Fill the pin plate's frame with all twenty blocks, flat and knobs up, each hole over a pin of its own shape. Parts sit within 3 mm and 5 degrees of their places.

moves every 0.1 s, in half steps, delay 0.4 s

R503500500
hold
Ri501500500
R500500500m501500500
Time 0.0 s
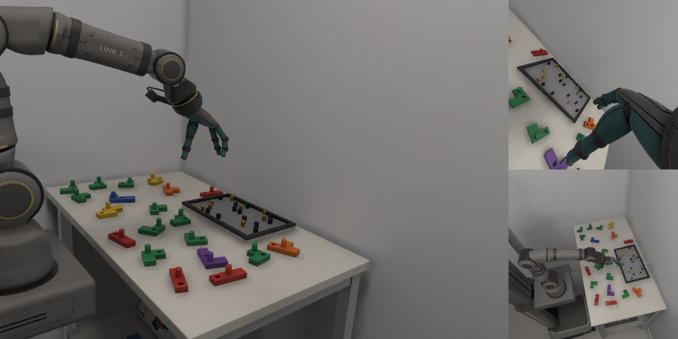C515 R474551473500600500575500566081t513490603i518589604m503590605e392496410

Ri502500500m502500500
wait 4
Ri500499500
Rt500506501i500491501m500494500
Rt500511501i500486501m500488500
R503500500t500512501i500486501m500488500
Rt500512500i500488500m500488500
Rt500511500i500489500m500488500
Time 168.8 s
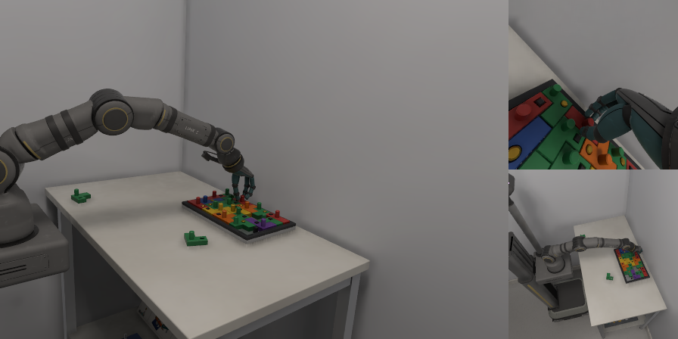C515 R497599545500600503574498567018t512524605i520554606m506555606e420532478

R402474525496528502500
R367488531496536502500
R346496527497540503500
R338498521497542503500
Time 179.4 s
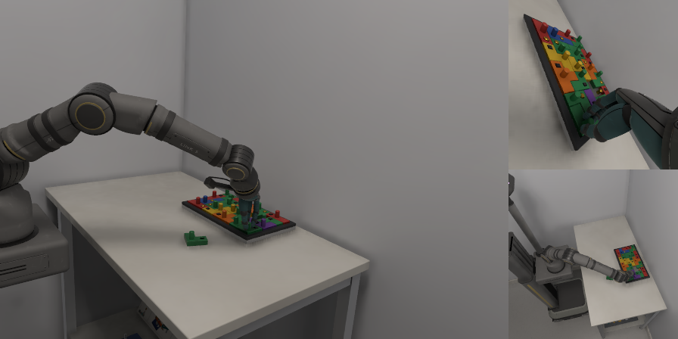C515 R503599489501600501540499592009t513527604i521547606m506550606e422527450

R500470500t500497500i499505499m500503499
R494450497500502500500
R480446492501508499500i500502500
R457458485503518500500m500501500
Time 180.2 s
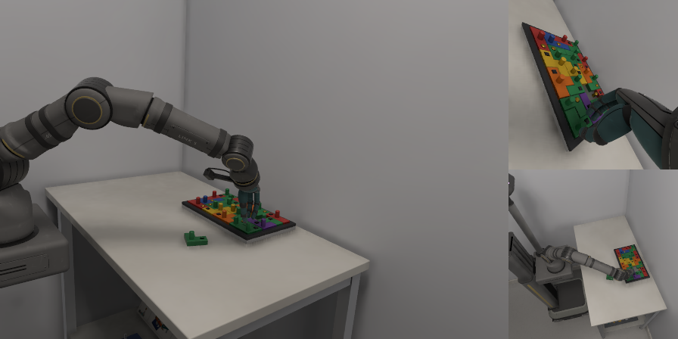C515 R502593489502600501541498591022t513522604i520557605m506557605e420523450

R383524459504546498500
R409536466503536500500
R444538479501522501500
R471532490
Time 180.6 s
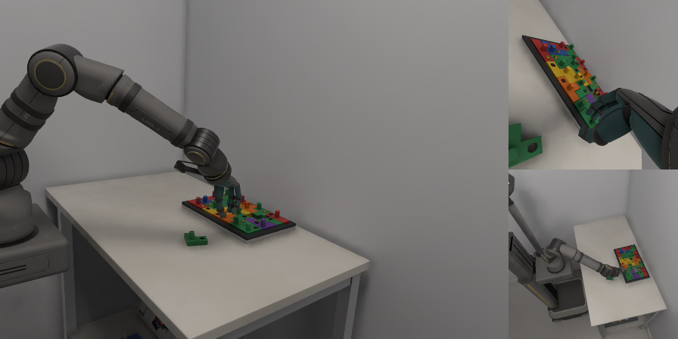C515 R486590483504600504561494579023t513522604i520557605m506557605e403507446

R490520496499504501500
hold
hold
hold
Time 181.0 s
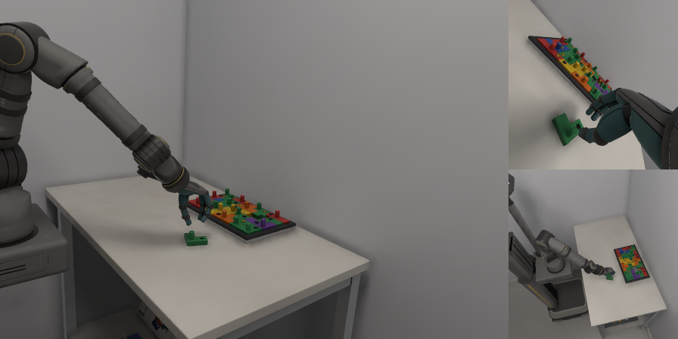C515 R470595477507600505577491563023t513522604i520557605m506557605e389500446

hold
hold
hold
R501500501
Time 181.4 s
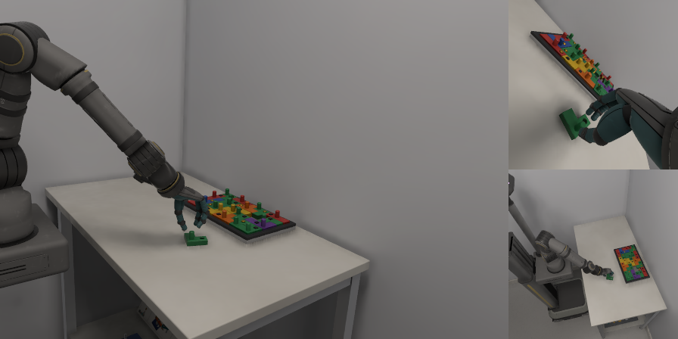C515 R468597476506600505579492561023t513522604i520557605m506557605e389500445

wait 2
R503516500t500501500i500498500m500499500
R503532500t500505500i500495500m500496500
R503536500i500495500
R501526501i500494500m500495500
R500514500t500504500i500494500m500495500
Rt500504500i500494500m500495500
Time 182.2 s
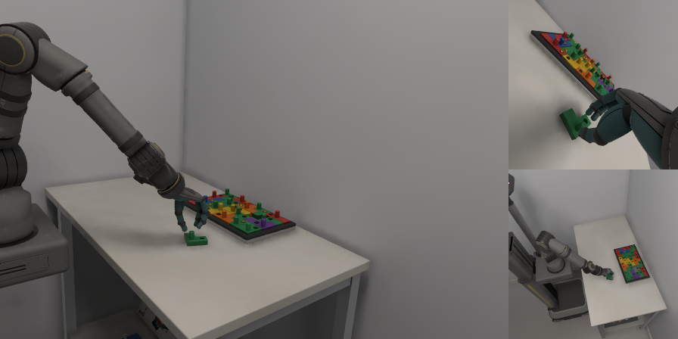C515 R468598477506600505579492561022t513522604i520556605m506556605e390500445

Ri500494500m500495500
Rt499500500i500494500m500497500
Rt500503499i499498499m500499499
Rt500507498i499498498m499498499
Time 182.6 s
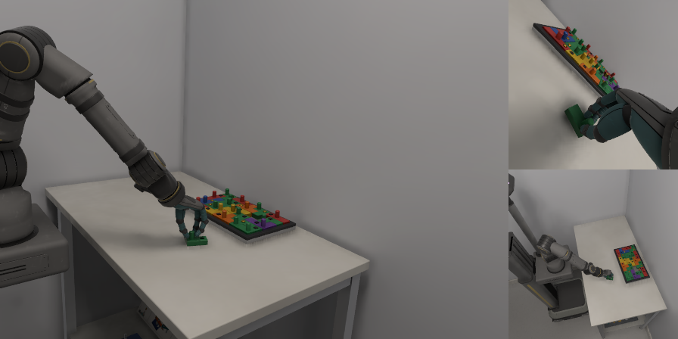C515 R469603477506600505579492561010t513527604i520549606m506551605e394503442

hold
R501500501t501508498i499497499m500496499
R501482501i499496499
R501448501
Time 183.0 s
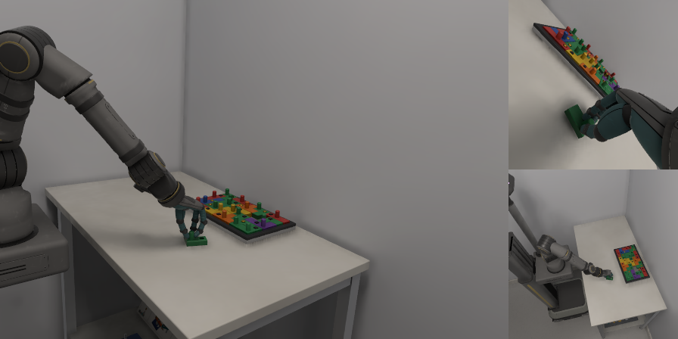C515 R469603477506600505579492561007t513528605i520546606m506549605e394503442

R504424504500498500500
R510416509500496500500
R535432529501490501500
R569452557500480503500
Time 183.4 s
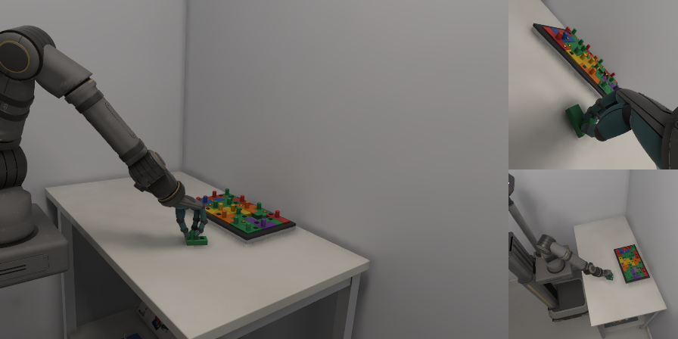C515 R469602476506600505579492561006t513529604i520546606m506549606e393502442

R603474586500472503500
R625488603500466500500
R634498611500464500500
R636504612501464499500
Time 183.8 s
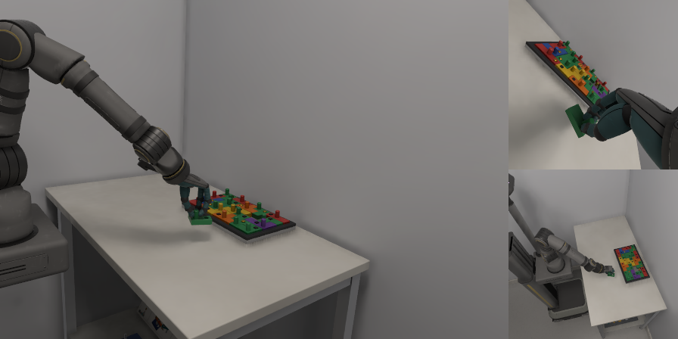C515 R472588479506600505576492564006t513529604i520546606m506549606e387499448

R623512603501466499500
R599520584500472497500
R568524559500480497500
R537522534
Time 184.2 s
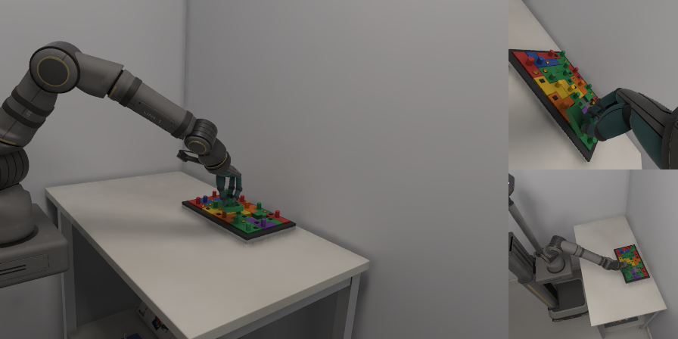C515 R492586497503600506562493578006t513529604i520546606m506549606e405508450

R518516513
R507508504
hold
hold
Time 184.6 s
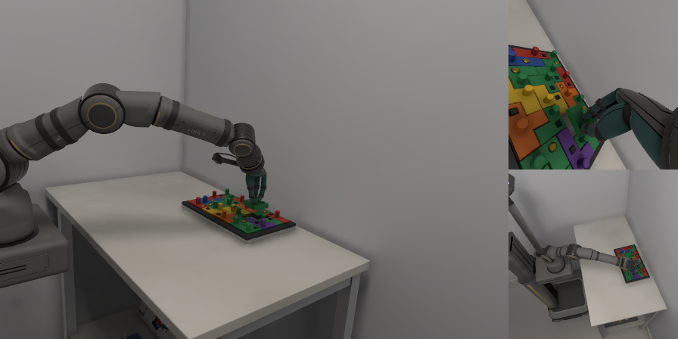C515 R508589511502600506549494587006t513529604i520546606m506549606e423528459

R500500500
hold
hold
R499508499501496496500
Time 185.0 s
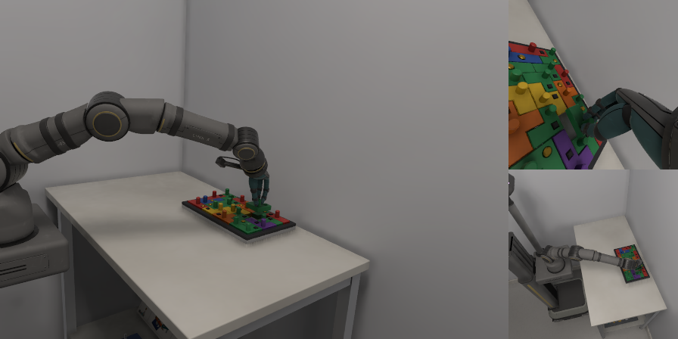C515 R510591512503600507548493587006t513529604i520546606m506549606e425532461

R497518497503494494500
R497524497503494494500
R499522499t500506498m499495497
R499520501
R501516501
